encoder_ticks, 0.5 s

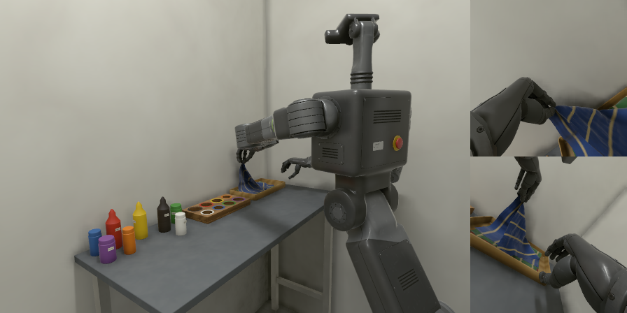R joints 19 37 -24 93 40 -23 1, 586 -237 101, 55 21 -81, 76 28 59, 36, tips 15 21 125, 21 73 126, 4 73 126, -13 73 122, -28 75 109. L joints 78 -1 -91 56 15 -67 87, 693 -24 184, 45 9 -89, -87 -16 -46, 0, tips 14 -40 124, 22 -51 126, 4 -49 124, -12 -50 121, -27 -49 109. Torso joints 392. Base. Camera -572 827 448, 84 -53 -16, -54 -84 -3
2267,2468,1781,3108,2508,1781,2056,36,15,21,125,21,73,126,4,73,126,-13,73,122,-28,75,109,2933,2039,1012,2680,2215,1287,3040,0,14,-40,124,22,-51,126,4,-49,124,-12,-50,121,-27,-49,109,392,0,0,2048

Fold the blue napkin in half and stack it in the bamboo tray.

2267,2468,1781,3108,2508,1781,2056,37,15,21,125,21,73,126,4,73,125,-13,73,122,-28,75,109,2951,2033,1028,2690,2224,1255,3030,0,17,-56,117,20,-39,121,4,-46,123,-12,-50,121,-27,-49,109,392,0,0,2048
